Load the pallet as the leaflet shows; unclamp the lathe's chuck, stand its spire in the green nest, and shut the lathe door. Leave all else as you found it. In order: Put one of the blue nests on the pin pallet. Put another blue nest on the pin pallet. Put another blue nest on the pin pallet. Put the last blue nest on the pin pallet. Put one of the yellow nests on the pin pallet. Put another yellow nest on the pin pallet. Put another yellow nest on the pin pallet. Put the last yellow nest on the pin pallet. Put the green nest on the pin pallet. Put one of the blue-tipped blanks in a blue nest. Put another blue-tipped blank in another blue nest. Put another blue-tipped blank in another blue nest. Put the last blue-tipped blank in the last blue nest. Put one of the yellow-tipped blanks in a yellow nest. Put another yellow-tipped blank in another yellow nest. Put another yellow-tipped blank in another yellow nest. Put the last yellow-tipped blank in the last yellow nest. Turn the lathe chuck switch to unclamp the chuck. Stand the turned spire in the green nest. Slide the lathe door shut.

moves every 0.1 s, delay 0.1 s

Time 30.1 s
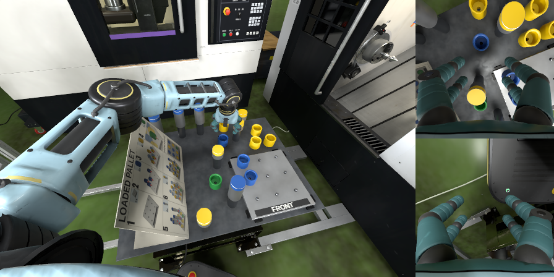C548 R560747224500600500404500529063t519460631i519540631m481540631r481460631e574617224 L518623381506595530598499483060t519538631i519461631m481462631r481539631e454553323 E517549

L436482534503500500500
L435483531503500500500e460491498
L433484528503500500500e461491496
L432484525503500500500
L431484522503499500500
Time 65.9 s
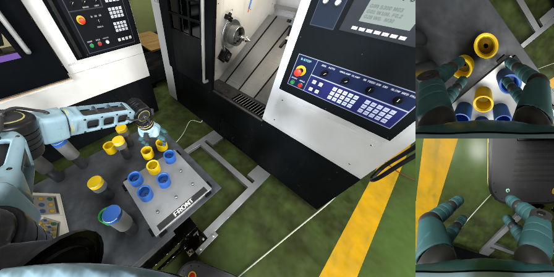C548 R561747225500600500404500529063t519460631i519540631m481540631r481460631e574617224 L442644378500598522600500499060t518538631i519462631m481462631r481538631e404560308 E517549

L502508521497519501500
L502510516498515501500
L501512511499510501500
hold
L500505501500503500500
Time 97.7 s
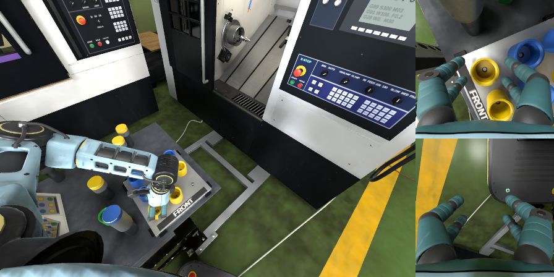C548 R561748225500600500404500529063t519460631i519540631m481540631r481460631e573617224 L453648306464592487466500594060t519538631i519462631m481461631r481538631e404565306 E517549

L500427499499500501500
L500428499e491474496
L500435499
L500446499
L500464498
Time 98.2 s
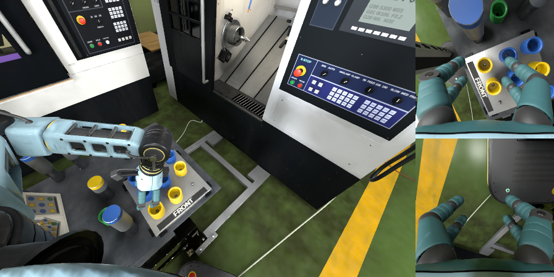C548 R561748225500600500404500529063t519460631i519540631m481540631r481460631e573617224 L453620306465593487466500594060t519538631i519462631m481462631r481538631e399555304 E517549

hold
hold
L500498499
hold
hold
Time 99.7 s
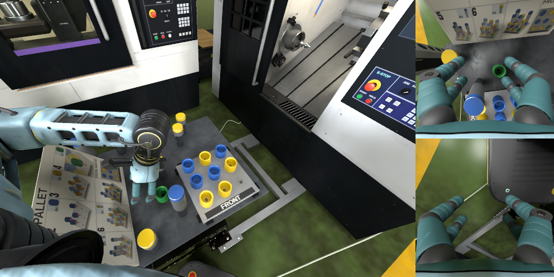C548 R563747225501600500404501529063t519460631i519540631m481540631r481460631e576617224 L454611306464592486466501594060t519538631i519462631m481462631r481538631e401552304 E517549

hold
hold
hold
hold
hold
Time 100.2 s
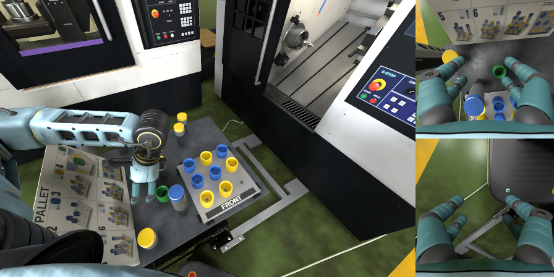C548 R560748224500600500404500529063t519460631i519540631m481540631r481460631e572617224 L453611306463592486466501594060t519538631i519462631m481462631r481538631e397552303 E517549

hold
hold
hold
hold
hold
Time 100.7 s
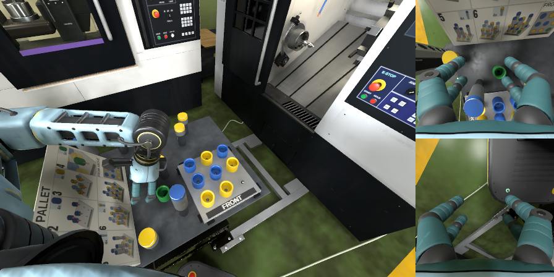C548 R561748225500600500404500529063t519460631i519540631m481540631r481460631e573617224 L453611306464592486466501594060t519538631i519462631m481462631r481538631e398552303 E517549

L500508503501502497500
L501517508502504495500
L502530515504506490500
L503540520505508487500
L503548523505510484500
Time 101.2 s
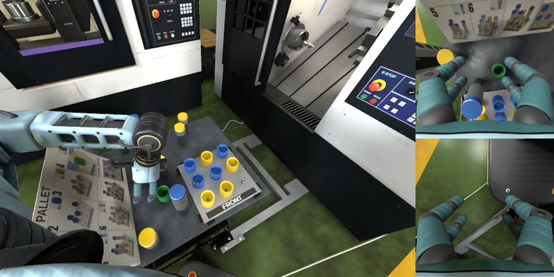C548 R561747225500600500404500529063t519460631i519540631m481540631r481460631e573617224 L454616308468594489470501595060t519538631i519462631m481462631r481538631e397553302 E517549

L503552525505511482500
L503553525505511482500
L503552524505511483500
L502547520505509485500
L501542516504507488500
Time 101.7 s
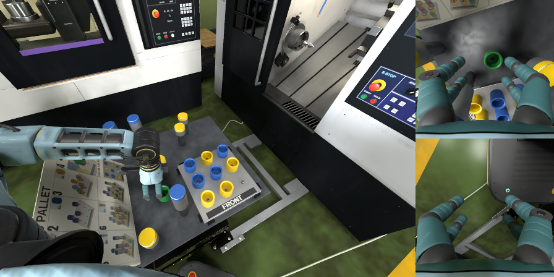C548 R561747225500600500404500529063t519460631i519540631m481540631r481460631e573617224 L456636319488599496483502599060t519538631i519462631m481462631r481538631e393558297 E517549

L501533510503505491500
L501525505
L501514502
hold
L500502499
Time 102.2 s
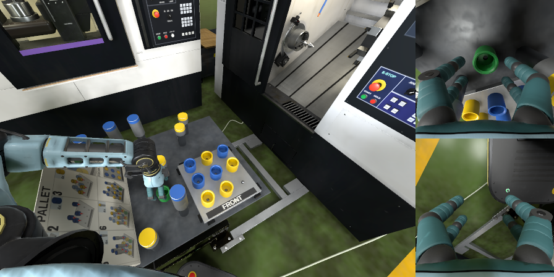C548 R561747225500600500404500529063t519460631i519540631m481540631r481460631e573617224 L456649323499600500490500600060t519538631i519462631m481462631r481538631e394561297 E517549

hold
hold
hold
L501505499
L501513500
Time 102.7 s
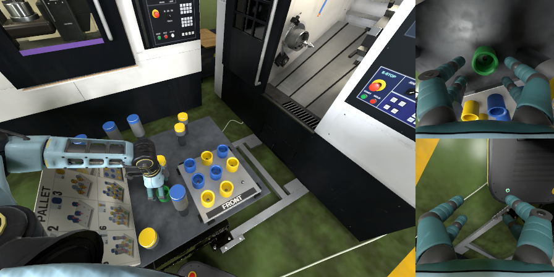C548 R561747225500600500404500529063t519460631i519540631m481540631r481460631e573617224 L456650324500600500490500600060t519538631i519462631m481462631r481538631e394561297 E517549

L501522500e508506508
L501528500e509507509
L501527499
L501523498
L500514498
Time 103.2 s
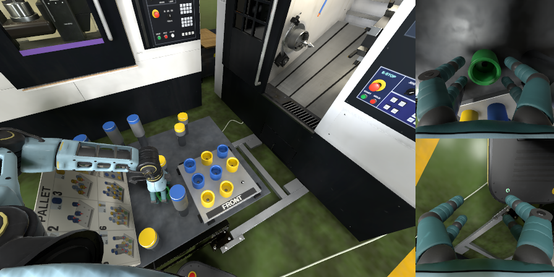C548 R561748225500600500404500529063t519460631i519540631m481540631r481460631e573617224 L456659324500600500490500600060t519538631i519462631m481462631r481538631e396564299 E517549

hold
hold
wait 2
Lt500488500i500512500m500512500r500488500
hold
Lt500488500i500512500m500512500r500488500
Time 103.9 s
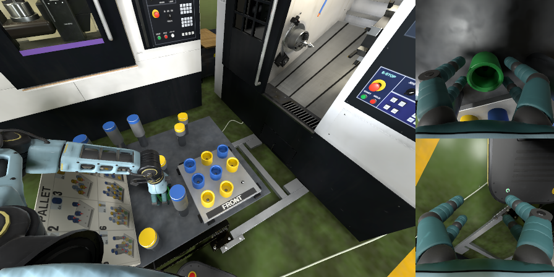C548 R561748225500600500404500529063t519460631i519540631m481540631r481460631e573617224 L456663324500600500490500600056t519536631i519464632m481463631r481536631e397565300 E517549

Lt500488500i500513500m500512500r500488500
Lt500499500i500502500m500501500r500498500
Lt500494498i500510497m500510498r500491498
Lt500488495i500519493m500519494r500482494
Lt500484494i500525490m500525491r500476491
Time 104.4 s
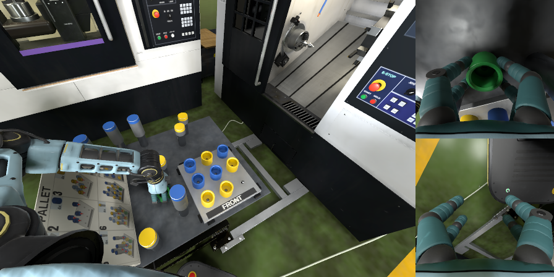C548 R561748225500600500404500529063t519460631i519540631m481540631r481460631e573617224 L456663324500600500490500600036t519526632i519473632m481473632r481527632e397565300 E517549

Li500524491
Lm500523492
Lr500478492
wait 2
L500487499
L500474499
L501455500
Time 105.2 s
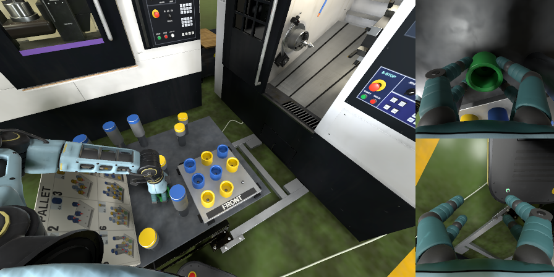C548 R561748225500600500404500529063t519460631i519540631m481540631r481460631e573617224 L456661324500600500490500600034t519524630i519474631m481474631r481526631e397565300 E517549

L503443501500501500500
L506434504500503500500
L511432507499505500500
L520435514499509500500
L530443521499513500500
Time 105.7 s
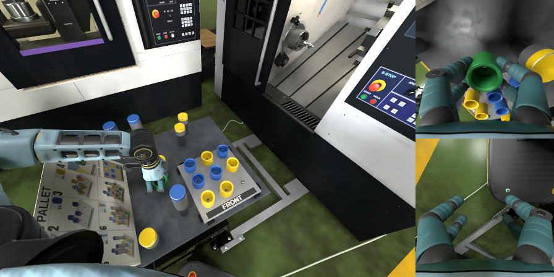C548 R561748225500600500404500529063t519460631i519540631m481540631r481460631e573617224 L458638326500600501493499600034t519524630i519474631m481474631r481526631e392558296 E517549

L542458527499518500500e529493534
L551474530499522500500e541494542
L556490529500524500500e547498542
L558502526500525500500
L560509521500525499500
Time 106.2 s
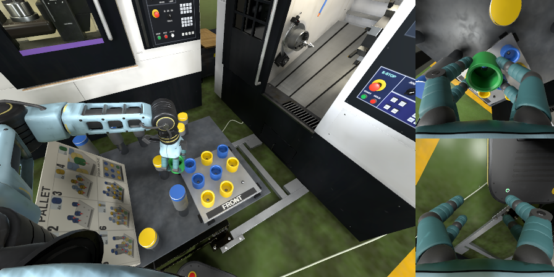C548 R561747225500600500404500529063t519460631i519540631m481540631r481460631e573617224 L473625335500600499517501599034t519524630i519474631m481474631r481526631e404555308 E517549

L560513518500525499500
L561515513501525499500
L562516509501525499500
L563517505501525499500
L563518501500525499500
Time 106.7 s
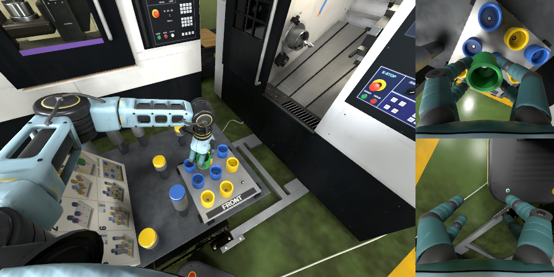C548 R561747224500600500404500529063t519460631i519540631m481540631r481460631e573617224 L500630343500600498552502585034t519524630i519474631m481474631r481526631e427559320 E517549

L563520496500525499500
L564522492501525499500
L563526487501524499500t499487496i501523492m501523492r501478492
L561529484501523498500
L552531484501520499500
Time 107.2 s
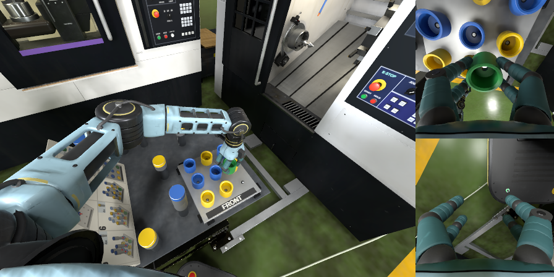C548 R560747224500600500404500529063t519460631i519540631m481540631r481460631e573617224 L525639342499600497578503562034t519524630i519474631m481474631r481526631e452564322 E517549

L542532485501516499500
L527530489501511499500
L515526493
L506517497
L501509498
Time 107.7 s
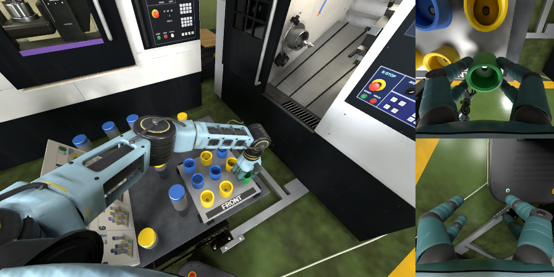C548 R560748224500600500404500529063t519460631i519540631m481540631r481460631e572617224 L539650338499600497588502547034t519525630i519474631m481474631r481526631e470571316 E517549

hold
hold
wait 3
L498499500
hold
hold
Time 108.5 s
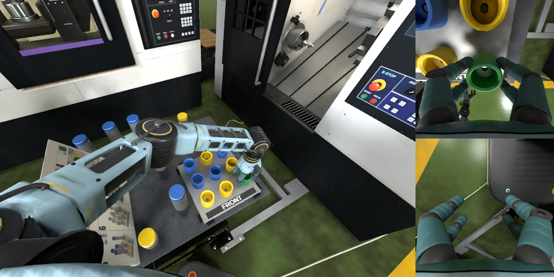C548 R560748224500600500404500529063t519460631i519540631m481540631r481460631e573617224 L539653337500600498588502547034t519525630i519474631m481474631r481526631e471572315 E517549

hold
hold
L498504499
L497508499501500499500
L497512499
L498512500
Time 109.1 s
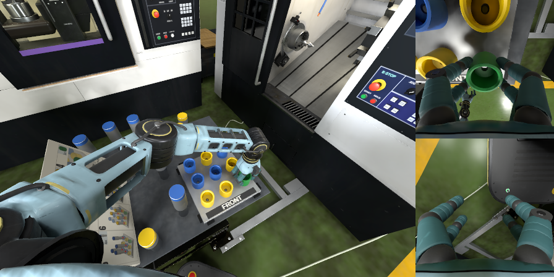C548 R560748224500600500404500529063t519460631i519540631m481540631r481460631e573617224 L539654337500600498588501547034t519525630i519474631m481474631r481526631e471573315 E517549

L499512499
L499512499
L499508499
hold
hold
